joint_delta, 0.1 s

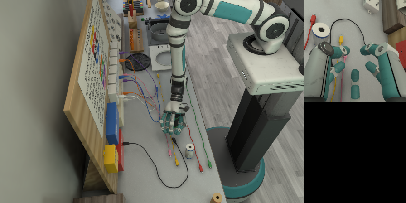R joints 2 63 121 -71 -53 103, 464 179 130, 24 75 -62, 85 -47 -24, 46, tips 0 -31 147, 29 -10 147, 18 25 147, -18 25 146, -29 -10 146. Torso joints 922. Base. Camera 561 767 1059, -1 -65 -76, -100 8 -5

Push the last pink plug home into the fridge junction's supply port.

R501524446386512539499t500501500i501501500m500500500r500500500l500500500
